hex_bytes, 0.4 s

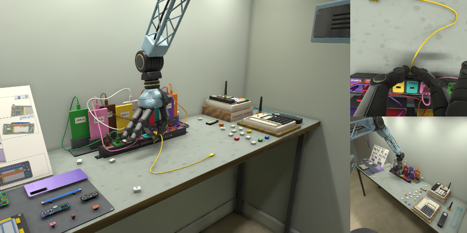R -67 352 937, 10 99 -13, -77 0 -64, 1, tips 0 -10 176, 30 126 156, 0 14 179, -30 126 156. Base. Camera 1231, 0 29 96, 100 0 0

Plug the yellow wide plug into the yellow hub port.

7557F67A88024F97FFFFF8007B27F8800800800800800800800800800800800800
